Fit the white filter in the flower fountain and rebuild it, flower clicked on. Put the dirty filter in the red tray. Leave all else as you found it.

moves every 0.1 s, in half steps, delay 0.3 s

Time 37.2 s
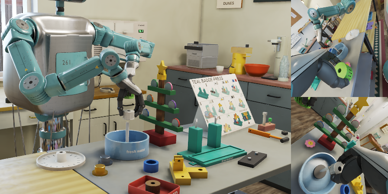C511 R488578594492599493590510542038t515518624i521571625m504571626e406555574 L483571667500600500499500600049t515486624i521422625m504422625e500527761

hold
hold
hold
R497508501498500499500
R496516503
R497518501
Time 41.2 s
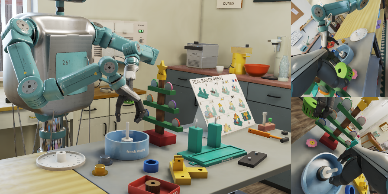C511 R487582596493599492591510540057t515510625i521582625m504583625e403559577 L484573646500600500492500600049t515486624i521422625m504422625e506535741

R444482421504500497500 L505508399499490497500e487500403
R434496414504500497500 L504508398499490497500e482496405
R427500419504500497500 L504508398498492499500e476496408
R420500433504500497500 L505508403498492499500e472498415
R414500448504500497500 L507508413498492499500e470494423
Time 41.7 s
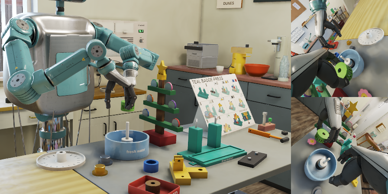C511 R476569582494600494591508540057t515510625i521582625m504583625e398553568 L485575619500600501484499599049t515486624i521421625m504422626e504538714

R406500464504500497500 L504506432498494499500
R398500478504500497500e389494496 L504504454498496499500
R393502494504500497500e383490504 L503502477
R394506501504500497500e380486514
R410524503
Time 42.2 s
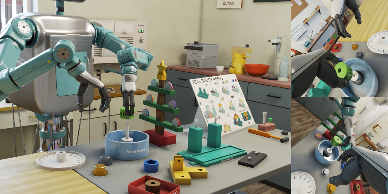C511 R454569567498600497592503540057t515510625i521582625m504583625e373552562 L485577596500600501478499597049t515486624i521421626m505422626e497536692

R431546502503500499500
R459576501
R482598500
R496606500
R498602499
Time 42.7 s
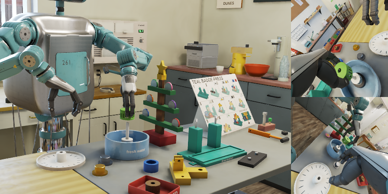C511 R431576567500600500592500540057t515510625i521582625m504583625e345550567 L486577595500600500477500597049t515486624i521421626m505422626e496536689

R499580502
R500556500
R500530500
hold
hold
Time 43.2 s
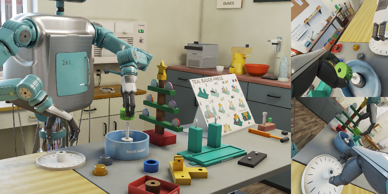C511 R429601568500600500592500540057t515510625i521582625m504583625e341558576 L486577595500600500477500597049t515486624i521421626m505422626e496536689

hold
R500500500
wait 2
L500520500
L500538500
L500546500499500497500
L502544501
L502536501
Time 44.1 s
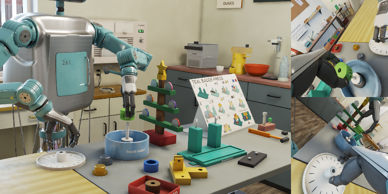C511 R429603567500600500592500540057t515510625i521582625m504583625e341559577 L486579595500600500477500597049t515486624i521421626m505422626e496537690

L500524500
L500514500
L500512500
L500508500
hold
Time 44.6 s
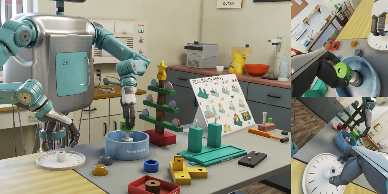C511 R429603567500600500592500540057t515510625i521582625m504583625e341559577 L486589595502600500477501597049t515486624i521421626m505422626e494542690

L500500500
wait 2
R500520500t500505499i500495500m500495500 L500522500t502479496i500514498m501508498
R498540499 L500544500t502478496
R498546499t500505500i500495500m500495500e503518520 L500558500i499515498
R498540499t500505500i500495500m500495500 L500556500t501478496m500508498
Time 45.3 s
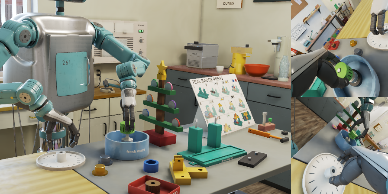C511 R429603567500600500592500540057t515510625i521582625m504583625e341559577 L486591595502600499477501597049t515486624i521421626m505422626e493543690

R499524502i500495500m500495500 L500546500
Rt500504500i500495500m500495500 L499532502
R500500500t500504500i500495500m500495500 L499516502
Rt500504500i500495500m500495500
Rt500504500i500495500m500495500 L500502500
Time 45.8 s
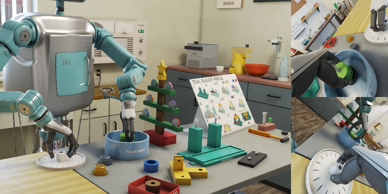C511 R429613567500600500592500540043t515517624i521575625m504575625e342563581 L486603595501600500477501597049t515486624i521421626m505422625e489548690

Rt500504500i500495500m500495500
Rt500504500i500495500m500495500
Rt499500500i500499500m501500500
Rt500508498i500495498m500499499
Rt501516496i500491497m500496498
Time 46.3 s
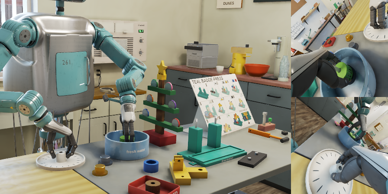C511 R429613567500600500592500540031t516522624i521568626m504568625e342563581 L486605595502600499477501597049t515486624i520421626m505422625e489549691

Rt502522494i499487496m500493497
Rt502520495m500493498
Rt501513497i499491498m500494499
hold
hold
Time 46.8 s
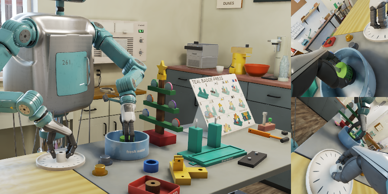C511 R429613567500600500592500540027t515525624i521566625m504568625e342563581 L486605595502600499477501597049t515486624i520421626m505422625e489549691

Lt500489499i500507499m500504499
R500496500 L500500500t501500500i500501500m500501500
R500478500 Lt500501500i500499500m500499500
R500454500 Lt500501500i500498500m500498500
R500426500 L500500500t500501500i500498500m500497500
R500406500t501514497m501494498 L500496500t500502500i500497500m500497500
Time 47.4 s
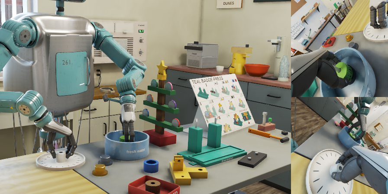C511 R429612567500600500592500540027t516524624i521566625m504567625e342562581 L486605595502600499477501597050t515487624i521421626m504421625e489549691

R502398501t501517496i500489497m501493497 L500476500t500508500i500492500m500492500
R505400503t501519495i500488496 L502452501t500510500i500490500m500490500e518476500
R519414510500502500500t501520495i499487496m500492497 L500422500e525462500
R538432518500506500500i499488496 L502404501t500504500e528456499
R559458529500508500500 L509404509500496500500
